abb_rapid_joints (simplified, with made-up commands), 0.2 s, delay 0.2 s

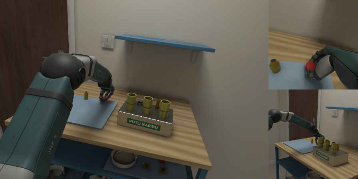R joints -21 41 73 24 35, 732 294 37, 4 39 -92, 99 -11 0, 28, tips 15 25 124, 24 68 125, 6 68 125. Torso joints 477. Camera 39 -225 458, 84 39 -37, 46 -88 12
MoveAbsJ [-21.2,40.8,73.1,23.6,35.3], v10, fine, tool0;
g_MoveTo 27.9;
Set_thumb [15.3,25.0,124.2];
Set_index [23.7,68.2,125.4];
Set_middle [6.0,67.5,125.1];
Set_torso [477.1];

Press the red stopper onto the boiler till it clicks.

MoveAbsJ [-20.5,38.8,72.5,26.1,35.2], v100, fine, tool0;
g_MoveTo 13.1;
Set_thumb [16.3,40.1,120.5];
Set_index [22.7,60.1,123.2];
Set_middle [6.5,59.7,122.9];
